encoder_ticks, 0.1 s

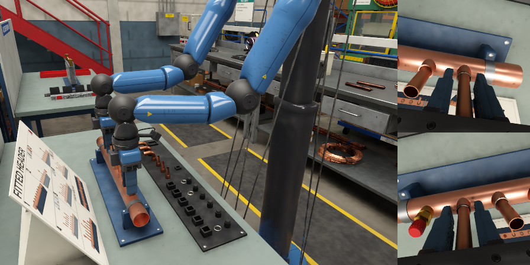R joints -11 27 64 0 -91 6, 585 -116 107, 0 0 -100, -9 100 0, 32. L joints -7 21 73 0 -94 12, 559 158 106, 0 0 -100, -9 100 0, 32. Torso joints 839. Base. Camera 647 860 555, -36 -85 -38, -93 38 2
1922,2354,2773,2051,1017,2114,32,1969,2284,2880,2046,981,2189,32,839,0,0,2048

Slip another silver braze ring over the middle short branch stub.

1923,2352,2778,2051,1014,2113,32,1968,2282,2886,2046,976,2190,32,839,0,0,2048
